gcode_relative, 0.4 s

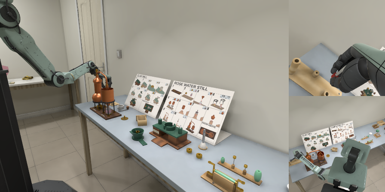R 330 678 146, 9 12 -99, 66 74 14, 7, tips 19 41 148, 30 67 150, 8 66 150, -13 52 68. Base. Camera 809 -779 486, -9 96 -27, 100 9 -1

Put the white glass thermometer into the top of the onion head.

G91 G1 X0.1 Y0.4 Z35.1 A0.0 B0.0 C0.0 S0.0
